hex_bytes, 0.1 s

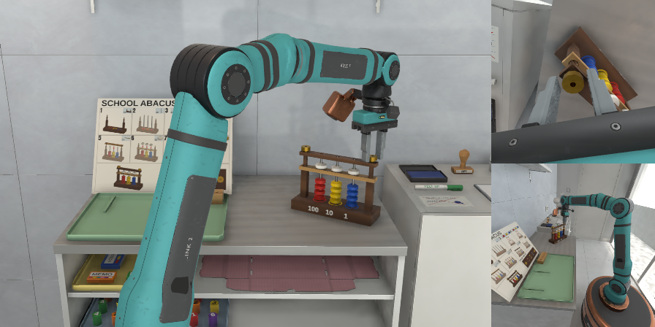R 326 417 1339, 1 100 0, -88 1 -48, 34. Camera 599, 0 31 95, 100 0 0

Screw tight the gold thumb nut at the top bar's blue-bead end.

7FA7FE80780B80356CAFD
